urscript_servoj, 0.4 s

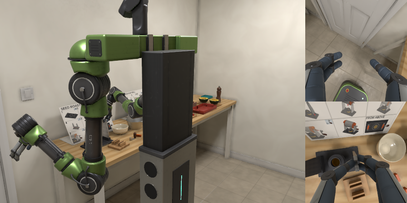R joints 20 41 62 39 -95 71, 745 -390 968, 35 -11 -93, -5 -99 10, 2, tips 0 -9 145, 12 9 147, -12 10 146. L joints 28 -4 137 49 -96 97, 492 322 1051, 56 13 -82, 39 -91 12, 66, tips 0 42 145, 12 -41 147, -12 -41 146. Torso joints 654. Base. Camera -647 771 1560, 61 -76 -24, -78 -62 0
servoj([0.3541, 0.7225, 1.0872, 0.6788, -1.6624, 1.2332]) # right
rq_move(252) # right
set_thumb([0.000, -0.009, 0.145]) # right
set_index([0.012, 0.009, 0.147]) # right
set_middle([-0.012, 0.010, 0.146]) # right
servoj([0.4902, -0.0640, 2.3870, 0.8538, -1.6681, 1.6880]) # left
rq_move(121) # left
set_thumb([0.000, 0.042, 0.145]) # left
set_index([0.012, -0.041, 0.147]) # left
set_middle([-0.012, -0.041, 0.146]) # left
set_torso([0.654])
set_base([0.000, 0.000, 0.0000])

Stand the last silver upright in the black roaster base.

servoj([0.3573, 0.6896, 1.1060, 0.6849, -1.6361, 1.2208]) # right
rq_move(255) # right
set_thumb([0.000, 0.003, 0.140]) # right
set_index([0.012, -0.002, 0.143]) # right
set_middle([-0.012, 0.002, 0.143]) # right
